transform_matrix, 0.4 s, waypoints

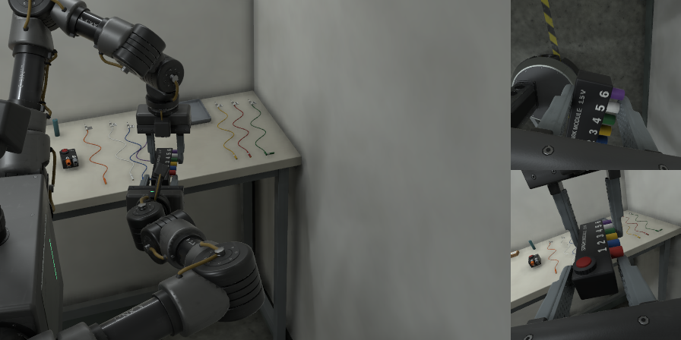R 344 356 180, 17 97 -17, 99 -17 0, 49. L 363 424 194, 0 0 -100, 99 -17 0, 48. Camera 299 -1111 1175, 14 82 -55, 99 -17 -1
right matrix: 0.034 0.985 0.168 0.344 0.170 -0.172 0.970 0.356 0.985 -0.005 -0.174 0.180; gripper: 0.049
left matrix: 0.171 0.985 -0.003 0.363 0.985 -0.171 0.001 0.424 0.000 -0.003 -1.000 0.194; gripper: 0.048

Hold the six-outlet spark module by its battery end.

right matrix: 0.028 0.985 0.171 0.345 0.177 -0.173 0.969 0.362 0.984 0.003 -0.179 0.179
left matrix: 0.163 0.987 -0.003 0.363 0.987 -0.163 0.000 0.424 0.000 -0.003 -1.000 0.195; gripper: 0.038
